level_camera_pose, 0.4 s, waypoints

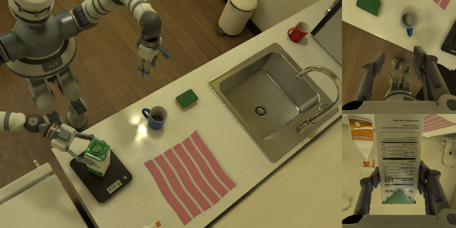R -83 1096 349, 92 17 -36, 36 0 93, 65. L 95 1003 670, 9 99 -10, -48 -5 -88, 59. Camera 1284, 16 89 43, 98 -18 0
R479774337592517464536500593065 L524751418509599490452495412059

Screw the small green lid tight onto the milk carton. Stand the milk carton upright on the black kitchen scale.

R479774337592517464536500593100
